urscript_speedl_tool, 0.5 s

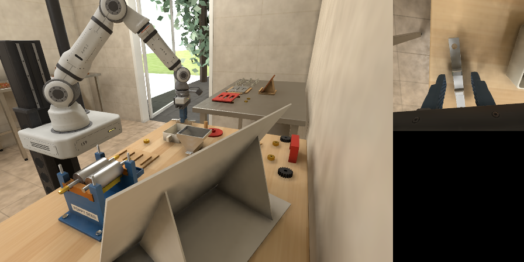R -73 361 1003, 0 100 0, -23 0 -97, 38. Base. Camera 1245, -1 39 92, 100 2 0

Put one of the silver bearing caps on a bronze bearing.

speedl(in_tool([0.000, -0.001, 0.006, 0.00, 0.00, 0.00]), a=5)
rq_move(255)
set_base([0.000, 0.000, 0.000])
